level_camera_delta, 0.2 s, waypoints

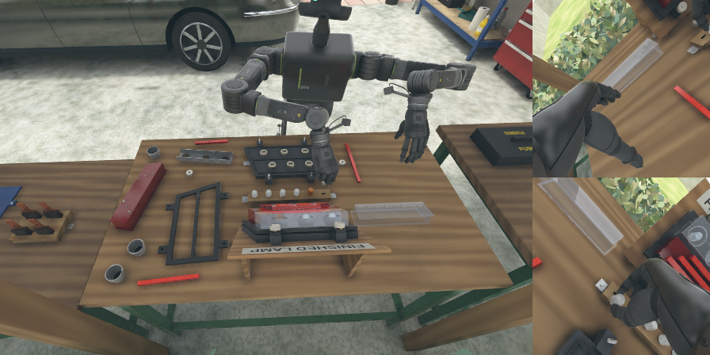R 207 718 577, 0 100 -1, 30 -1 -96, 6, tips 15 31 124, 15 61 125, 6 44 67, -9 41 59, -21 40 53. L 472 647 663, 0 100 0, 11 0 99, 96, tips 15 12 123, 21 -106 124, 4 -106 125, -13 -107 122, -28 -104 102. Base. Camera 783, 0 77 63, 100 1 0

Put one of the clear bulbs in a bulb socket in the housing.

R496494556500500500494t501515496i502487495m500500497r500501498l500501499 L500500500500499500500
